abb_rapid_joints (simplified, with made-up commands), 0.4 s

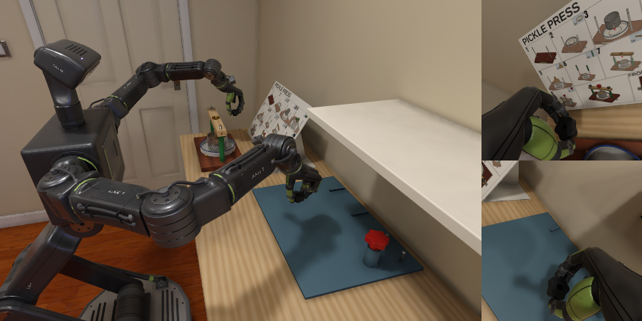R joints 102 44 -96 79 90 -58 14, 622 -221 130, 0 1 -100, 92 38 1, 31, tips 15 23 124, 24 70 125, 6 68 125, -10 41 57, -21 40 52. L joints 121 56 -109 91 74 -79 63, 563 368 185, -1 0 -100, -88 -48 0, 30, tips 16 -22 124, 24 -68 125, 6 -67 125, -10 -43 56, -22 -42 51. Torso joints 352. Base. Camera 310 -837 637, 19 84 -50, 97 -23 -1
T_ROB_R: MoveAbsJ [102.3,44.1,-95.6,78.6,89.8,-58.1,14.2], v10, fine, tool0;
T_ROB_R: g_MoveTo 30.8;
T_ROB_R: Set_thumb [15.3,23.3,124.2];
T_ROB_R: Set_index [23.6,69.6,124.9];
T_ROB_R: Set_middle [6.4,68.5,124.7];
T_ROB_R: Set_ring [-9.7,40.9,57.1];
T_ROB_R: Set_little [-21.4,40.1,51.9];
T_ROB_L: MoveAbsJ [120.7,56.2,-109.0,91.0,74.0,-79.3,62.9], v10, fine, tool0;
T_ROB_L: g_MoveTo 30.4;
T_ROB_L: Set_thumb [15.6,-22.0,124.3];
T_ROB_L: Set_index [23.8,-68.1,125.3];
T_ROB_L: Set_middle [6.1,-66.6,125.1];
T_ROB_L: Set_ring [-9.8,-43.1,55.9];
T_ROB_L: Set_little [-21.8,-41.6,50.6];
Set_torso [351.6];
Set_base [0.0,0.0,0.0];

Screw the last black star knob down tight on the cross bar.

T_ROB_R: MoveAbsJ [104.8,41.0,-90.9,83.6,98.0,-62.5,4.7], v300, fine, tool0;
T_ROB_R: g_MoveTo 15.9;
T_ROB_R: Set_thumb [16.2,36.2,121.3];
T_ROB_R: Set_index [22.8,63.2,124.0];
T_ROB_R: Set_middle [6.3,62.7,122.7];
T_ROB_R: Set_ring [-9.8,41.5,56.3];
T_ROB_R: Set_little [-21.2,40.7,51.4];
T_ROB_L: MoveAbsJ [120.8,56.1,-108.9,90.9,74.1,-79.4,62.8], v10, fine, tool0;
T_ROB_L: g_MoveTo 15.8;
T_ROB_L: Set_thumb [16.8,-37.0,121.3];
T_ROB_L: Set_index [22.7,-59.7,123.4];
T_ROB_L: Set_middle [5.9,-60.2,123.0];
T_ROB_L: Set_ring [-10.0,-42.6,55.7];
T_ROB_L: Set_little [-21.4,-41.6,50.5];
Set_torso [350.3];
Set_base [0.0,0.1,0.0];
